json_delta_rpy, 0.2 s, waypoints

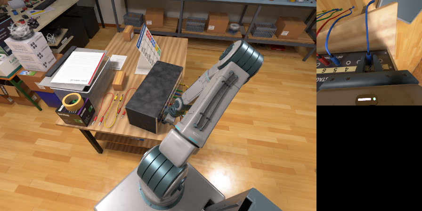R 317 -291 811, 37 16 -92, -40 92 0, 23. Base. Head -44 52. Camera -23 97 1615, 44 -43 -79, -70 -72 0

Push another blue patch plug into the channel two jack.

{"arm": {"position": {"x": -0.3, "y": 0.2, "z": 0.1}, "rotation": {"roll": 0.1, "pitch": -0.2, "yaw": 0.1}, "grip": 0.25}}
